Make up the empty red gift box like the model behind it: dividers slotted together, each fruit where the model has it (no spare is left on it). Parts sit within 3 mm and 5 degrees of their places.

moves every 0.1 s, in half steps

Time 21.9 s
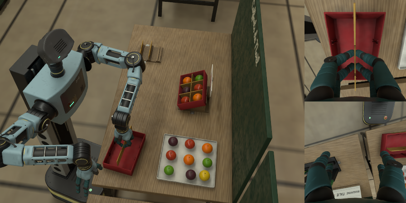C552 R437839406500600500538500592112t519434631i519566631m481566631r481434631e360778405 L469874472502600504595500470000t519506631i519492630m481493630r481507630e482803544

L498506499497500501500
L499510502495500502500
L500518506493500502500
L499524508493500502500
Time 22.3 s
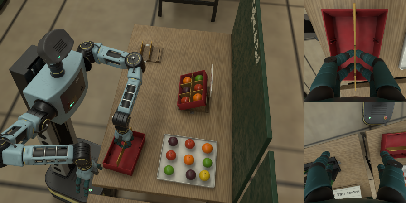C552 R437839406500600500538500592112t519434631i519566631m481566631r481434631e360778405 L469875471501600502595500469000t519506631i519492630m481493630r481507630e482804545

L500530506
L501534504
L501536503
L499536504
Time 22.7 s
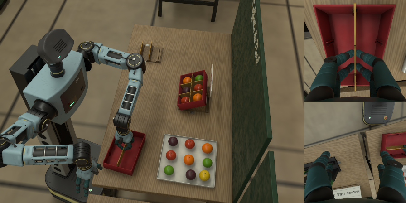C552 R437839406500600500538500592112t519434631i519566631m481566631r481434631e360778405 L469880472500600500595500469000t519506631i519493630m481493630r481507630e483807545

L499530504
L499522504
L499514504
L499510504
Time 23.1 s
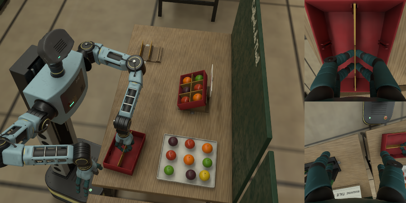C552 R437839406500600500538500592112t519434631i519566631m481566631r481434631e360778405 L469886472500600500595500469000t519506631i519493630m481493630r481507631e483810545

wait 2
L499502502t500491496i500514493m500513493r500488494
Lt500497499i500505498m500505498r500496498
Lt500501500i500499500m500499500r500501500
Lt500503500i500497500m500497500r500503500
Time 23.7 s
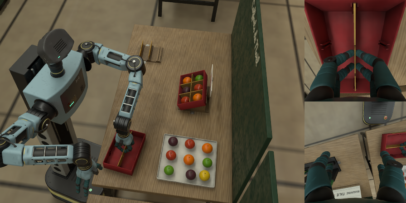C552 R437839406500600500538500592112t519434631i519566631m481566631r481434631e360778405 L469886472500600500595500469000t519507631i519491631m481492631r481508631e483810545

Lt500505500i500495500m500495500r500505500
Lt500509500i500492500m500491500r500508500
Li500494500m500494500
Lt500504500i500497500
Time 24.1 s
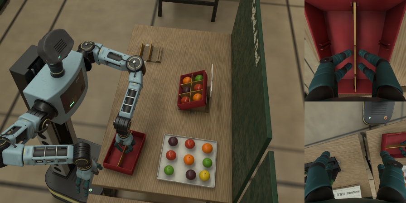C552 R437839406500600500538500592112t519434631i519566631m481566631r481434631e360778405 L469887472500600500595500469016t519516631i519484631m481484631r481515631e483810545

hold
L499496502
L499490504
L500468506
L504448514
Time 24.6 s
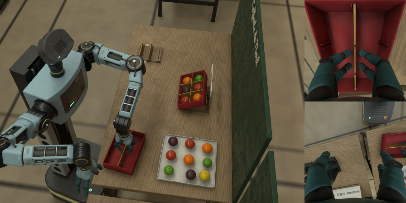C552 R437839406500600500538500592112t519434631i519566631m481566631r481434631e360778405 L469886472500600500595500470016t519516631i519484631m481484631r481516631e483809545

L518438540
L535444571500498500500
L549464602
L557480617500496500500e521476617
